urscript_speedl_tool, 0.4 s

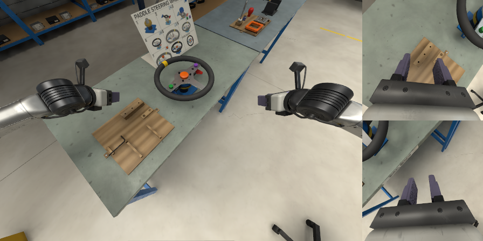R 330 382 286, -14 77 63, 98 0 21, 29. L -289 386 309, 12 76 64, 98 0 -19, 53. Base. Head 0 63. Camera 566, 0 89 45, 100 0 0

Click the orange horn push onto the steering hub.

speedl(in_tool([0.000, 0.000, 0.000, 0.00, 0.00, 0.00]), a=5) # right
rq_move(176) # right
speedl(in_tool([-0.048, -0.072, -0.050, -0.03, -0.01, 0.02]), a=5) # left
rq_move(111) # left
set_base([0.000, 0.000, 0.000])
set_head([0.00, 0.00])
